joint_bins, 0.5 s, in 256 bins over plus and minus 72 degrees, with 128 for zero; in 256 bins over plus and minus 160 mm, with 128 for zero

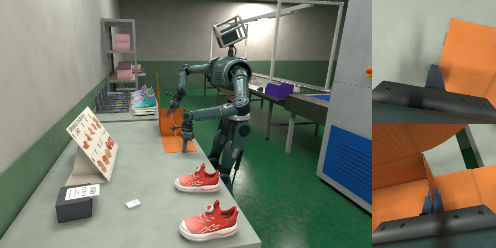R joints 85 45 -118 118 -146 62 95, 460 -177 90, 53 0 -85, 0 -100 0, 1. L joints 23 62 -45 100 -127 73 31, 413 389 14, 13 9 -99, 0 -100 -9, 0. Torso joints 480. Base. Camera 616 1682 587, -15 -94 -30, -99 16 1

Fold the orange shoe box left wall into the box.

128 128 128 128 128 128 128 1 129 135 134 133 142 129 125 1 128 128 128 128
